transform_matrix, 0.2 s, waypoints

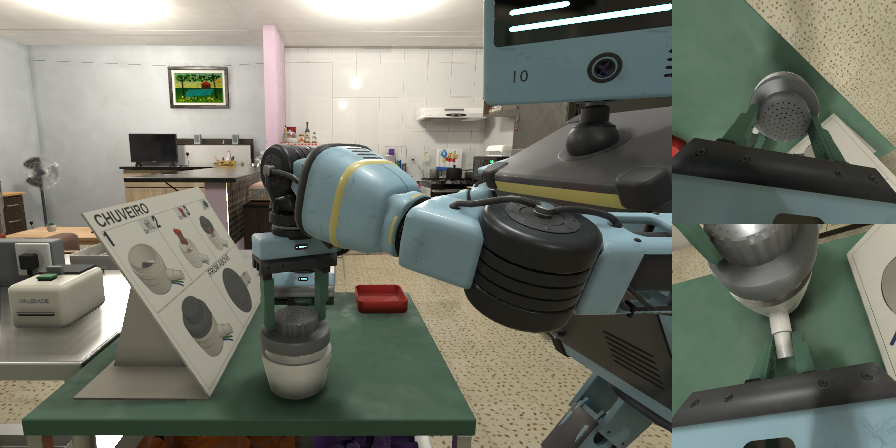R 575 -79 23, 11 63 -77, 98 -17 0, 22. L 592 5 111, 1 1 -100, 96 27 1, 67. Base. Camera 636 539 341, -19 -97 -18, -98 19 0
right matrix: 0.133 0.985 0.111 0.575 0.761 -0.174 0.625 -0.079 0.635 0.001 -0.772 0.023; gripper: 0.022
left matrix: -0.270 0.963 0.009 0.592 0.963 0.270 0.005 0.005 0.003 0.010 -1.000 0.111; gripper: 0.067
base: 0.000 0.000 0.000

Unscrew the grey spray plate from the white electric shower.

right matrix: 0.136 0.985 0.110 0.575 0.761 -0.174 0.625 -0.080 0.635 -0.001 -0.773 0.024; gripper: 0.000
left matrix: -0.267 0.964 0.008 0.592 0.964 0.267 0.006 0.005 0.004 0.010 -1.000 0.114; gripper: 0.057
